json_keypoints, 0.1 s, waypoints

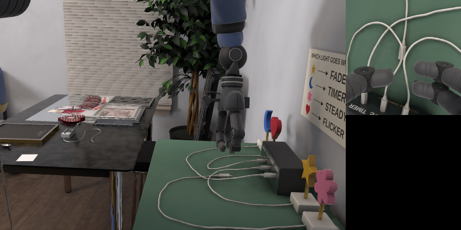R 269 -789 70, -27 -6 -96, 91 31 -27, 25, tips 0 -24 159, 15 23 160, -15 23 160. Camera -593 -825 402, 94 22 -26, 24 -97 3
{"arm": {"points": [301.4, -781.6, 185.4, 248.8, -796.1, 76.2, 289.5, -782.1, 64.0], "thumb": [0.0, -24.3, 158.8], "index": [15.2, 22.8, 159.9], "middle": [-15.2, 23.0, 160.0]}}

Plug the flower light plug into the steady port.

{"arm": {"points": [244.6, -726.2, 178.5, 208.5, -736.2, 62.3, 250.0, -720.5, 56.7], "index": [15.2, 23.3, 159.9], "middle": [-15.2, 23.2, 160.2]}}
